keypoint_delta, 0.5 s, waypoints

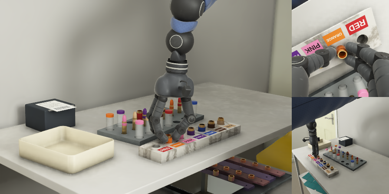R 76 421 1303, -7 100 -2, -95 -8 -30, 16, tips 0 -20 176, 15 19 178, -15 20 178. Camera 472, 1 24 97, 100 -2 0

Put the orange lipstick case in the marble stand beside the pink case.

R496487502515502506482499495t500488500i500507500m500506500
